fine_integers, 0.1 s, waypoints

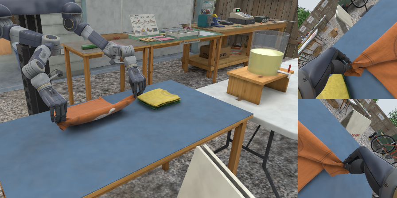R 690 -196 102, 7 2 -100, 98 21 7, 0, tips 15 42 125, 22 52 126, 3 49 125, -12 47 122, -28 49 109. L 691 218 104, 6 -1 -100, -98 20 -6, 0, tips 17 -44 125, 23 -57 127, 2 -47 123, -13 -47 121, -27 -49 109. Base. Camera 1650 -597 639, -66 63 -41, 68 73 3
69040,-19635,10162,19504,24054,857,0,1507,4164,12460,2219,5235,12630,330,4946,12502,-1208,4692,12189,-2780,4894,10917,69112,21797,10371,-19587,24040,-791,0,1699,-4375,12472,2267,-5691,12718,246,-4718,12311,-1252,-4667,12134,-2710,-4875,10873,0,0,0

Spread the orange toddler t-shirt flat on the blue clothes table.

70528,-19502,8678,19169,23691,1650,0,2136,8385,9875,1773,2434,11195,513,3836,11894,-1208,4762,12186,-2777,4918,10916,70595,21994,9795,-19239,23689,-1637,0,2161,-8601,9850,1887,-2822,11318,488,-4074,11918,-1248,-4762,12155,-2747,-4914,10871,0,0,0
